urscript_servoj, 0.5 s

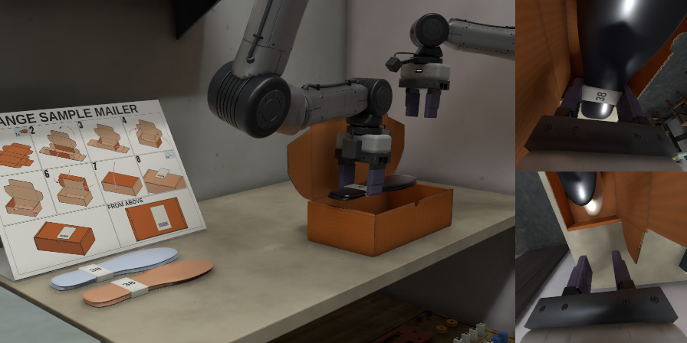R joints 8 44 -42 129 43 -95 -48, 295 -204 1034, -4 11 -99, 97 25 -1, 35. L joints 12 20 -75 108 17 -97 0, 213 33 911, -2 9 -100, -97 -25 0, 54. Torso joints 597. Base. Camera -760 857 1193, 84 -51 -20, -52 -85 -1
servoj([0.1389, 0.7733, -0.7399, 2.2483, 0.7575, -1.6596, -0.8433]) # right
rq_move(161) # right
servoj([0.2180, 0.3448, -1.3046, 1.8820, 0.3014, -1.6919, 0.0007]) # left
rq_move(108) # left
set_torso([0.597])
set_base([0.000, 0.000, 0.0000])

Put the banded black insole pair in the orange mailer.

servoj([0.1386, 0.7739, -0.7393, 2.2483, 0.7584, -1.6586, -0.8437]) # right
servoj([0.2397, 0.2515, -1.3078, 1.7857, 0.2961, -1.6876, -0.0037]) # left
rq_move(146) # left
set_base([0.000, 0.000, 0.0001])
